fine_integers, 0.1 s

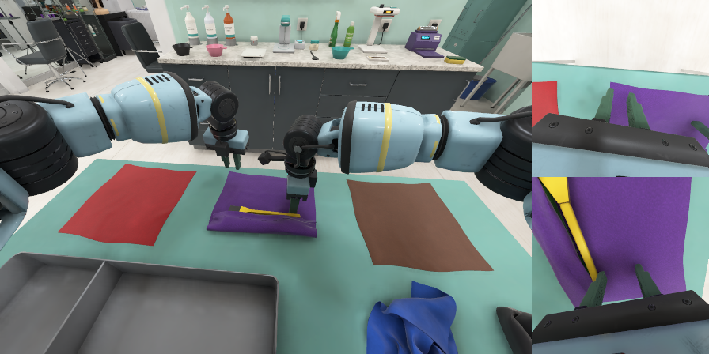R 530 -76 834, -3 1 -100, 99 -10 -3, 50. L 648 103 869, 11 -2 -99, -23 -97 -1, 24. Base. Head 0 46. Camera 211 0 1262, 70 0 -72, 0 -100 0
53017,-7601,83424,-23114,-20910,247,5023,64787,10267,86904,31090,-3709,1726,2440,0,0,0,-7,8007

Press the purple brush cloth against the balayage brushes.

53023,-7604,83407,-23112,-20907,251,5022,64128,10047,87019,30739,-5900,1296,2440,-16,3,0,-11,8007
